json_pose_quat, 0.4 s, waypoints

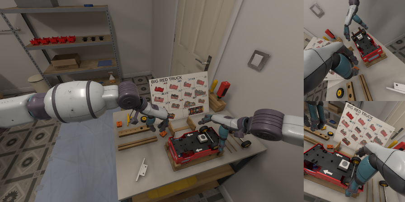R 557 -289 124, -3 16 -99, 96 28 2, 119, tips 18 -19 150, 32 140 149, 6 143 152. L 568 -17 157, 0 0 -100, -31 95 0, 13, tips 21 -41 153, 34 -75 154, 9 -75 154. Base. Camera 194 2 663, 76 2 -66, 2 -100 0
{"right": {"position": [0.557, -0.289, 0.124], "rotation": [0.061, -0.598, -0.797, -0.057], "gripper": 0.119, "thumb": [0.018, -0.019, 0.150], "index": [0.032, 0.140, 0.149], "middle": [0.006, 0.143, 0.152]}, "left": {"position": [0.568, -0.017, 0.157], "rotation": [0.001, -0.154, 0.988, 0.001], "gripper": 0.013, "thumb": [0.021, -0.041, 0.153], "index": [0.034, -0.075, 0.154], "middle": [0.009, -0.075, 0.154]}, "base": [0.000, 0.000, 0.000]}

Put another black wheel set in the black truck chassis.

{"right": {"position": [0.559, -0.295, 0.164], "rotation": [0.057, -0.600, -0.796, -0.052], "thumb": [0.018, -0.019, 0.149], "index": [0.032, 0.141, 0.149], "middle": [0.006, 0.144, 0.152]}}
